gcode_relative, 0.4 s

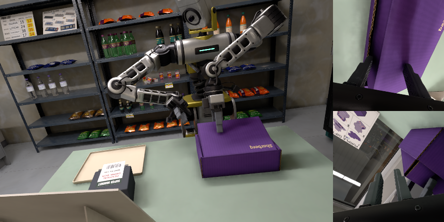R 386 -177 136, 100 6 -8, -10 65 -76, 22. L 469 -54 116, 29 -2 -96, 95 -6 29, 59. Base. Camera 1125 -210 457, -93 -3 -35, 2 99 -15

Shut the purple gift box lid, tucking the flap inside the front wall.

T1 G91 G1 X20.5 Y-49.8 Z-3.9 A-7.4 B-0.5 C2.4 S30.3
T2 G91 G1 X-18.1 Y1.1 Z-7.9 A0.7 B13.8 C0.2 S84.3
